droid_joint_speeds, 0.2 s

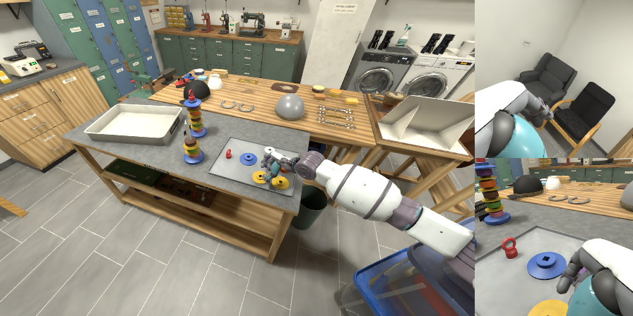R joints 51 50 -54 102 49 -38 59, 708 -145 45, 1 57 -82, 100 -2 0, 26, tips 24 26 133, 25 91 136, 8 54 93. L joints 15 136 13 135 -103 103 14, 498 492 619, 70 49 -52, 58 -82 0, 119, tips 21 14 152, 30 -130 154, 6 -130 154. Torso joints 529. Base. Head -2 45. Camera 159 -3 688, 71 -3 -70, -4 -100 0

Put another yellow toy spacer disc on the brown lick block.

[-0.04, -0.10, -0.01, -0.08, -0.10, 0.03, 0.01, 0.78, 0.000, 0.000, 0.000, 0.000, 0.000, 0.000, 0.000, 0.000, 0.000, 0.00, 0.00, 0.00, 0.00, 0.00, 0.00, 0.00, 0.00, 0.000, 0.000, 0.000, 0.000, 0.000, 0.000, 0.000, 0.000, 0.000, 0.000, 0.000, 0.000, 0.00, 0.00, 0.00]
